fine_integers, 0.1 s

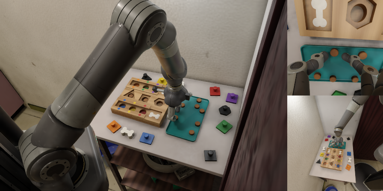R 525 238 42, 0 0 -100, 72 69 0, 33, tips 0 -29 176, 30 125 157, 0 27 178, -30 124 157. Base. Camera 234 -392 914, 16 67 -72, 93 -36 -12
52523,23760,4225,-12325,-28878,-48,3263,0,-2897,17564,3034,12456,15698,0,2696,17794,-3034,12442,15703,0,0,0

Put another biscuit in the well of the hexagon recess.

52596,23696,3110,-12319,-28880,-43,3241,0,-2846,17554,3034,12448,15707,0,2649,17792,-3034,12472,15675,-8,0,-1
